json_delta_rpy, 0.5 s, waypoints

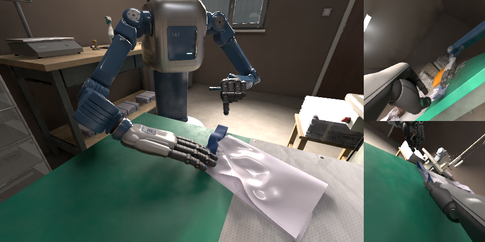R 808 -259 659, 18 15 -97, 19 96 18, 42, tips 79 147 106, 38 204 137, 7 218 145, -25 206 139, -57 174 121. L 634 44 759, 72 -40 -56, -42 38 -82, 0, tips 21 -51 177, 22 -82 178, 9 -62 105, -14 -57 94, -30 -55 85. Camera 1183 -333 1062, -83 27 -49, 31 95 0

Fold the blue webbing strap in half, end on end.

{"right": {"position": {"x": 32.5, "y": -19.3, "z": -4.3}, "rotation": {"roll": -2.1, "pitch": -0.1, "yaw": -0.5}, "grip": 0.29, "thumb": {"thumb_x": 0.0, "thumb_y": 0.0, "thumb_z": 0.1}, "index": {"index_x": -0.7, "index_y": -2.5, "index_z": 3.5}, "middle": {"middle_x": -0.7, "middle_y": -3.4, "middle_z": 3.0}, "ring": {"ring_x": 0.0, "ring_y": -0.3, "ring_z": 0.4}}, "left": {"position": {"x": 33.3, "y": -5.9, "z": 32.4}, "rotation": {"roll": 6.8, "pitch": 12.3, "yaw": -2.7}, "thumb": {"thumb_x": 0.1, "thumb_y": -8.7, "thumb_z": 0.1}, "index": {"index_x": 0.6, "index_y": 8.0, "index_z": 0.0}, "middle": {"middle_x": -0.9, "middle_y": -0.2, "middle_z": -0.6}, "ring": {"ring_x": 0.0, "ring_y": -0.1, "ring_z": 0.5}, "little": {"little_x": 0.3, "little_y": 0.0, "little_z": 0.0}}}
